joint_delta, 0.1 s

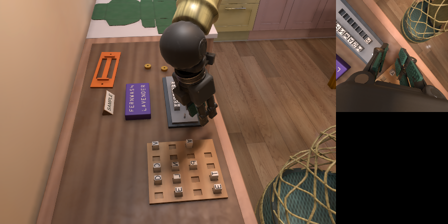R joints 121 3 54 97 -48 -76 24, 618 116 88, -23 -25 -94, -73 68 0, 30. Torso joints 527. Camera 630 606 555, 11 -71 -70, -99 -16 1

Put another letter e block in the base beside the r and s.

R507483490487603565730500
